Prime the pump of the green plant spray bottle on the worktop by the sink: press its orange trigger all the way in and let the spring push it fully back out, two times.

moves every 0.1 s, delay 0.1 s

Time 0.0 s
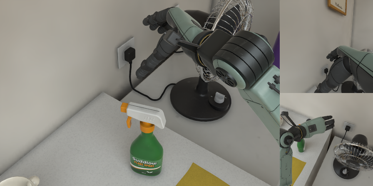C544 R503600386437570534516468594115t519487648i527625649m505626650r484626645e599628318

hold
Rm500498500
Ri497500500m500477498r500488501
Ri495500500m501448482r500451492
Ri493500499m502436455r502430465
Rm502453450r503440438
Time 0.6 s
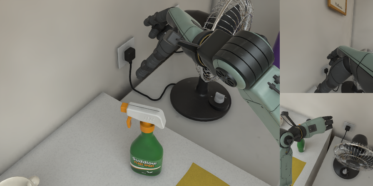C544 R503600386437570534516468594092t519487648i522623649m506573630r483576636e599628318

Rm502480464r504472445
Rm501495486
Rm500498492r500500491
Rm500500494
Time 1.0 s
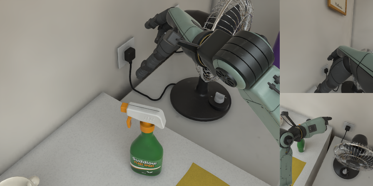C544 R503600386437570534516468594081t520487647i520621650m508552594r487548581e599628318

R499500499499497500500
R498500499497493499500
R498501499494490499500
R497502498492486499500
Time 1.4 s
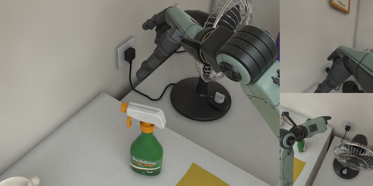C544 R502600385435572525507473596081t520487647i520621650m508553589r487548580e600628320

R496502497492484498500
R496501497492484498500
R496501496492483498500
R496501496492483498500
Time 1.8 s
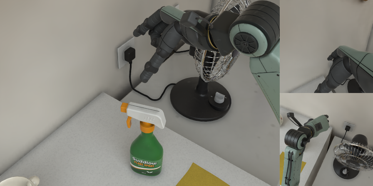C544 R500601382435576500482485597081t520487647i520621650m508553589r487548580e599627326

R497502497492483498500
R498502497493483497500
R499503497493483497500
R499503496493483497500
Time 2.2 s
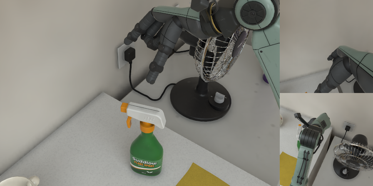C544 R499603379441577475457497590081t520487647i520621650m508553589r487548580e598624334

R499503496494483497500
R500503497494483497500
R501503497494483497500
R502503496494483497500
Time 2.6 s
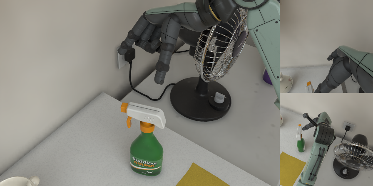C544 R499604376454576454435507576081t520487647i520621650m508553589r487548580e596620342

R502503496494483496500
R502502496494483496500
R502503496495483497500
R502504495495483498500
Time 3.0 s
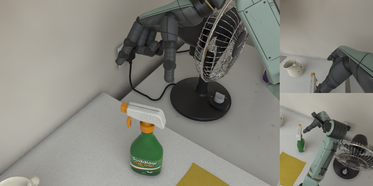C544 R501605374472573438418516555081t520487647i520621650m508553589r487548580e593615349

R503503495495483498500
R503503496495483497500
R502503496495486497500
R502502496496489498500
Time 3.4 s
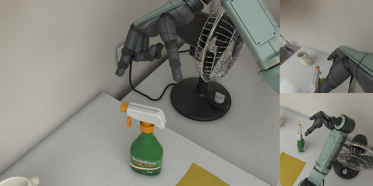C544 R503607371492569428408523532081t520487647i520621650m508553589r487548580e590609355

R501501498498493499500
R501500499
hold
hold
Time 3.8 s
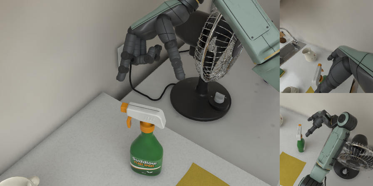C544 R504607370497567426407524526081t520487647i520621650m508553589r487548580e588607356

R500501499i500501500
R499508496t500503501i499500500
R499516492i500498501r500500499
R500522487t500508502i500492502m500500498r500500498
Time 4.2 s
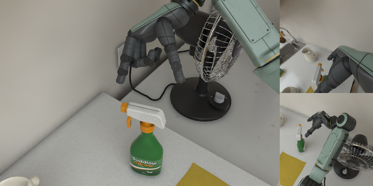C544 R503610369497567426407524526079t520489648i519620650m508553589r487548580e589609354

R500525484t500501500i500501500m500499500r499500500
R500525483t500501500i500503499m500500501r500500501
R500524482r500500501
R499521484
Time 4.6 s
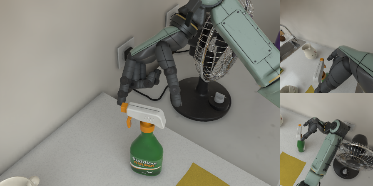C544 R503621361497567426407524526076t520492649i520620650m508553590r487548580e593616347

R500517486
R500512488
R500508491
R500504496
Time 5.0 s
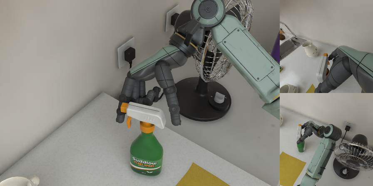C544 R503627356497567426407524526076t520492649i520621650m508553590r487548580e595619343

hold
hold
Rt500502500i500497500
Rt500506500i500493500
Rt500509500i500491500
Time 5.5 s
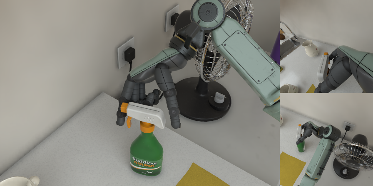C544 R503627356497567426407524526071t520494649i520617650m508553590r487548580e595619343

R500500500500499500500t500510500i500490500
Rt500510500i500490500
Rt500510500i500500501
Rt500506500i500503500
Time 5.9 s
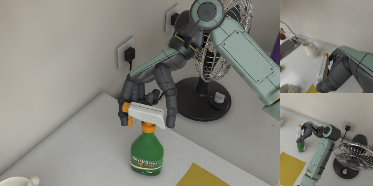C544 R503628356498567426406524525057t520505649i519609650m508553590r487548580e595619343

Rt500508500i501486500m500500498r500500498
Rt500517500i502471499m500499496r500500496
Rt501527498i503463497
Rt501529498i503469498m500500496r500500496
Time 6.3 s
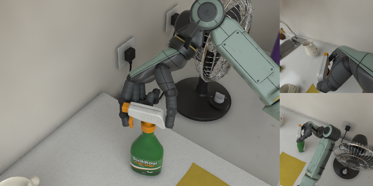C544 R503628356498567426406525525049t521508649i519600650m508552587r487548577e595619343

Rt500533496i503472496m500500496r500500497
Rt501533495i503472495m500500496r500500497
Rm500500496r500501497
Ri503471495m500500496r500501497
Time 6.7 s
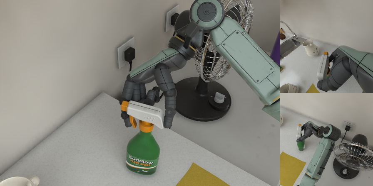C544 R503628356498567426406525525045t520512649i519600650m508552582r487549573e595619343

Rt501523498i502477498m500500498r500500498
Rt500507500i501492500m500500501r500499501
Rt500499500i501500500m500500503r500499502
Rt500499500
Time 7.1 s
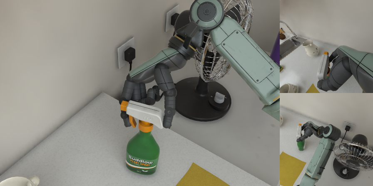C544 R503627356498567426406525525050t520509649i519604650m508552581r487548572e595619343

Rt500501500i500498500m500500501
Rt500504500
Rt500503500i500497500
Rt500499500i500500501m500500502r500500502
Rt500495500i500505500m500500505r500500504
Rt500494500i501506500m500500506r500500505
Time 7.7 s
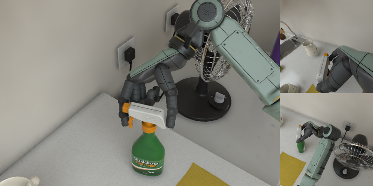C544 R503627356498567426406524525058t520504648i519608650m508552583r487548574e595619343

Rr500500504
Rt500499500i500502500m500500502r500500503
Rm500500501
Ri500499500m500500501
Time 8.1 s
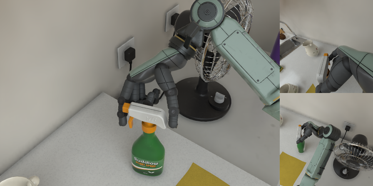C544 R503627356498567426406524525064t519499648i520613650m508552589r487548579e595619343

Ri500499500
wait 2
Rt500505500i500496500
Rt500508500i500492500
Rt500511500i500490500
Rt500511500i500489500
Rt500510501m500500499r500501499
Rt501521500i502479500m500500496r500500497
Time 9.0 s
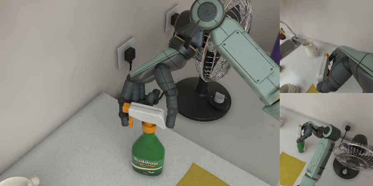C544 R503628356498567426406524525055t519505648i519607650m508552589r487548579e595619343

Rt502532498i503469498r500500496
Rm500500496
R500499500t500532496i503470496m500500496r500500497
Rt500531495i503470495r500500497
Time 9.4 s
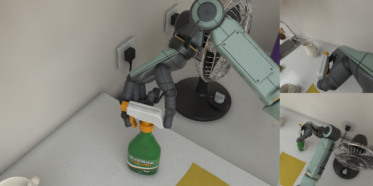C544 R503628356498567426406525525046t521511649i519600650m508552585r487548575e595619343

Rm500500496r500500497
Rm500500496r500501497
Rt501530496r500501497
Rt500515499i502485499m500500499r500500499
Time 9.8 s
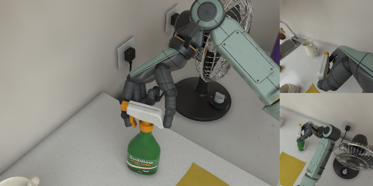C544 R503628356498567426406525525045t520512649i519600650m508552579r487549572e595619343

Rt500501500i500500501m500500503r500499502
Rt500499500i500501500m500500503
hold
Rt500502500i500495500
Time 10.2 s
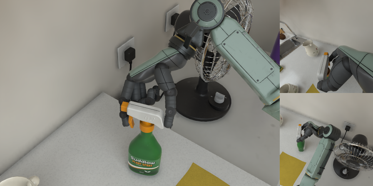C544 R503627356498567426406524525055t519506649i519607650m508552582r487548573e595619343

Rt501504500i500495500
Rt501500500i500498500
Rt500497500i500502500m500500504r500500503
Rt500493500i500507500m500500506r500500505
Rt500488500i501510500m500500506r500500505
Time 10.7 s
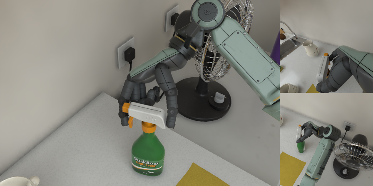C544 R503628356498567426406524525060t519502649i519610650m508552585r487548576e595619343

Rt500492500r500500504
Rm500500502
Rt500501500
Ri500499500
R500496503
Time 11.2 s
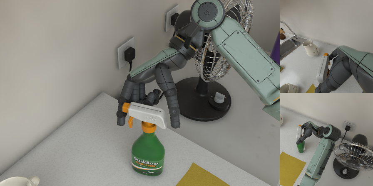C544 R503627356498567426406524525072t519494649i520618650m508552589r487548580e595619343

R501489510
R501480519
R501469526
R501461528
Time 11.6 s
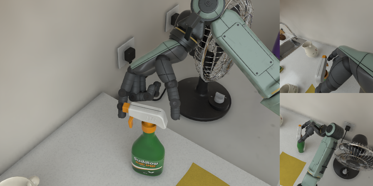C544 R503621361498567426406524525071t519495649i520617650m508552589r487548580e592614349

R501457527
R501460522
R500467516
R500478509
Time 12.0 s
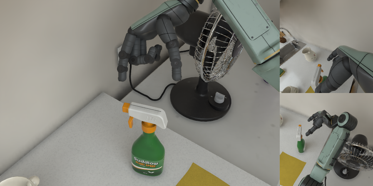C544 R503603372498567426406524525071t519495649i520617650m508552589r487548580e587604359

R500490504
R500498501
hold
hold
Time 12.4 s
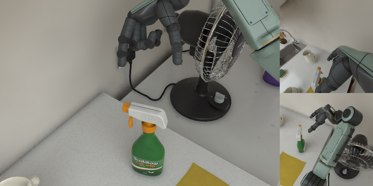C544 R503599374498567426406524525071t519495649i520617650m508552589r487548580e586602360

hold
hold
hold
hold
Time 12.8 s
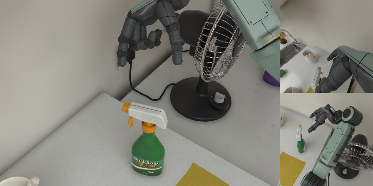C544 R503599374498567426406524525071t519495649i520617650m508552589r487548580e586602360

hold
hold
hold
hold
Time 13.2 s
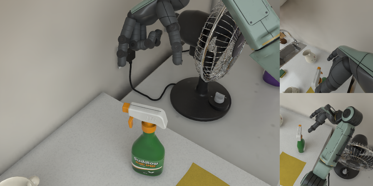C544 R503599374498567426406524525071t519495649i520617650m508552589r487548580e586602360

done
